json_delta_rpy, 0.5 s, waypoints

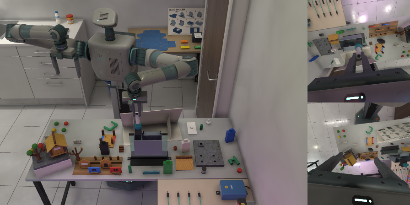R 425 -121 584, 0 0 -100, 0 100 0, 128. L 526 325 451, -18 -4 -98, 25 -97 -1, 19. Base. Camera 1633 743 1491, -74 -22 -63, -26 96 -2

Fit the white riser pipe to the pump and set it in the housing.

{"right": {"position": {"x": -0.3, "y": 0.8, "z": 0.2}}, "left": {"position": {"x": 0.8, "y": -6.2, "z": -36.2}, "rotation": {"roll": -0.3, "pitch": 0.0, "yaw": 0.2}, "grip": 0.00}}
